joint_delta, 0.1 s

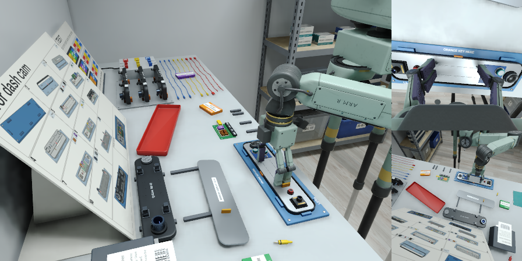R joints -91 101 72 127 71 97 136, 552 154 27, 0 0 -100, 9 -100 0, 90. Torso joints 540. Base. Camera 887 676 507, -21 -83 -52, -97 25 -2

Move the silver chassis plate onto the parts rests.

R500499501501501499500490 B500500500
